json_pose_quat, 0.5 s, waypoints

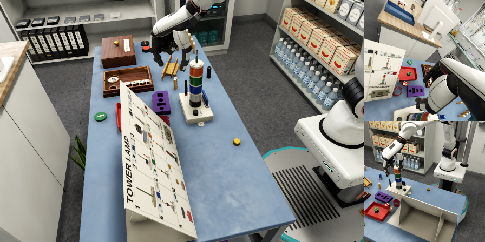R 674 -239 267, -2 0 -100, 80 -60 -1, 36, tips 22 26 177, 22 106 178, 9 61 105, -14 57 94, -30 55 85. Base. Camera 806 457 710, -16 -68 -71, -97 25 -2
{"arm": {"position": [0.674, -0.239, 0.267], "rotation": [0.002, -0.895, -0.447, 0.009], "gripper": 0.036, "thumb": [0.022, 0.026, 0.177], "index": [0.022, 0.106, 0.178], "middle": [0.009, 0.061, 0.105], "ring": [-0.014, 0.057, 0.094], "little": [-0.030, 0.055, 0.085]}, "base": [0.000, 0.000, 0.000]}

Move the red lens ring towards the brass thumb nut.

{"arm": {"position": [0.708, -0.228, 0.195], "rotation": [0.000, -0.884, -0.468, 0.003], "ring": [-0.014, 0.057, 0.095]}}
